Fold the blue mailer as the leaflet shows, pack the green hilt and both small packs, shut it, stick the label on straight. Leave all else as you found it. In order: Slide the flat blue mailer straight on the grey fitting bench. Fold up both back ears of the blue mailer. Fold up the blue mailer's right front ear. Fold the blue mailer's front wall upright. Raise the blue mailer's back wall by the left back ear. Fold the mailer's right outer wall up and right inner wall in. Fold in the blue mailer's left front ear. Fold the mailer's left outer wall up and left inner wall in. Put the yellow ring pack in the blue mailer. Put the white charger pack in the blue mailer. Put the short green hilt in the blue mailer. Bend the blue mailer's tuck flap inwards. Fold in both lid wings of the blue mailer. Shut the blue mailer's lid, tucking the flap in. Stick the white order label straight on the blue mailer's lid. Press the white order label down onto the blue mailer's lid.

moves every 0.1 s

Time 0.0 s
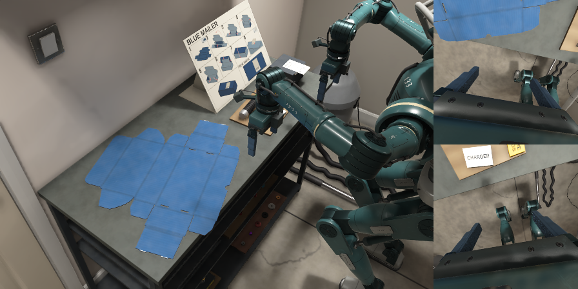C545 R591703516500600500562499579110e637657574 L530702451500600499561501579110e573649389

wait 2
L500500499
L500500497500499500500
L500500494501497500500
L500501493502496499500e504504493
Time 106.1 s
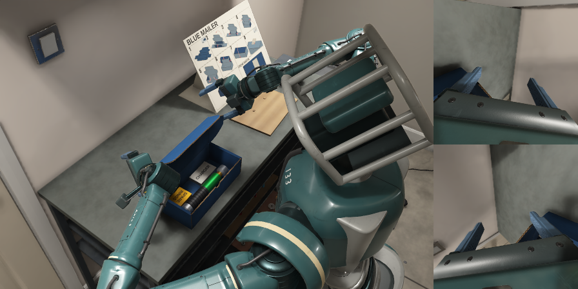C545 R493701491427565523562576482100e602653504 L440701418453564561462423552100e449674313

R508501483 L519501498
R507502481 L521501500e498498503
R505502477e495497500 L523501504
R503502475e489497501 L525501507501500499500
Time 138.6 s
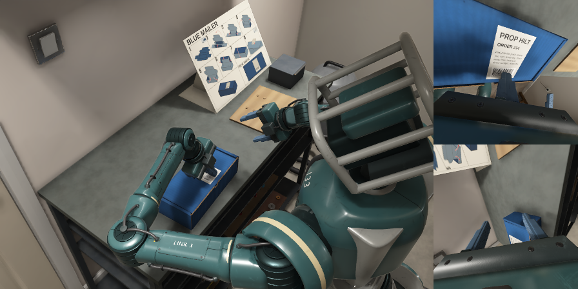C545 R522711475435564541555576466070e619703484 L494727442540589523540460582000e450683358

L500493499
L500480499499499500510
R500500500 L499474499500499500509
L498478496500500500520e498487499
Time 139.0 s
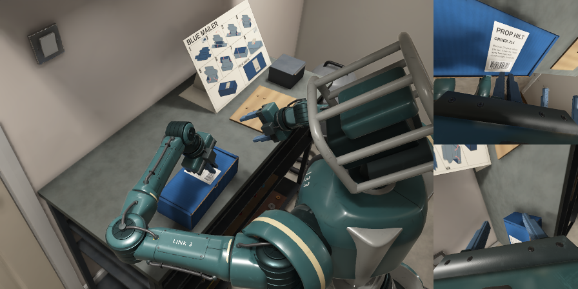C545 R522711475435565541555576466070e619703484 L494720442540589523540461583008e450681358

L492481491e496489490
L487481486500500500523e495490484
L484485482
L481489479500501500519
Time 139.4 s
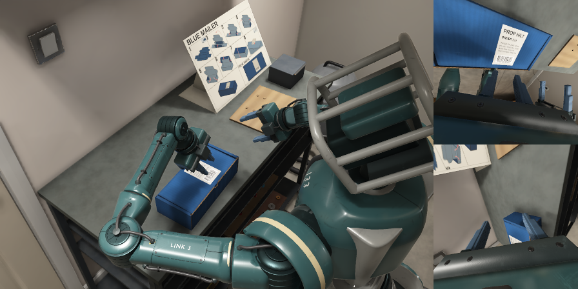C545 R522711475435565541555576466070e619703484 L489713436540589523540461583035e448676352

L480492478
L480493478500500500518
L480493479
L480493479499500500512
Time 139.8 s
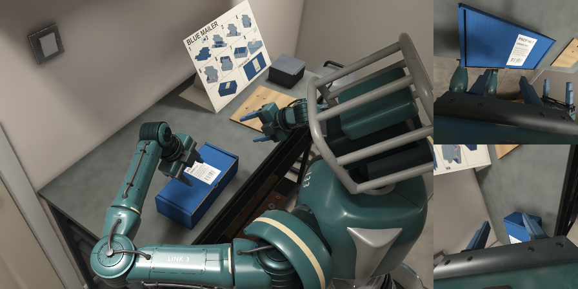C545 R522711475435565541555576466070e619703484 L480709426540589523540460583062e447675341

L484493482
L487495486
L493498492
hold
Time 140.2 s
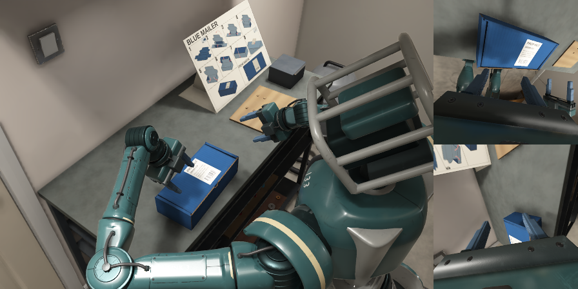C545 R522711475435565541555576466070e619703484 L474707420540589523540461583070e446674335

hold
hold
hold
hold
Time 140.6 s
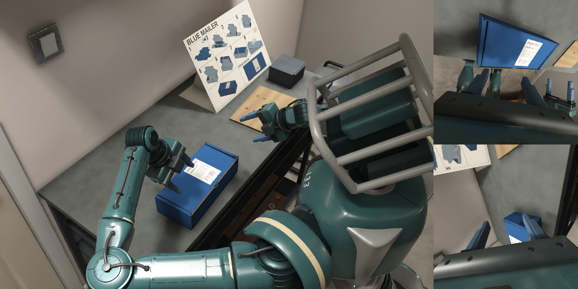C545 R522711475435565541555576466070e619703484 L474707420540589523540461583070e446674335

hold
hold
hold
hold
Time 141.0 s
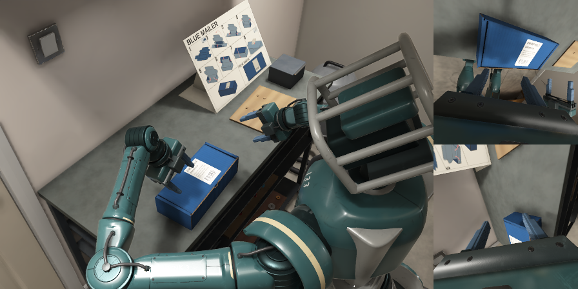C545 R522711475435565541555576466070e619703484 L474707420540589523540461583070e446674335

done
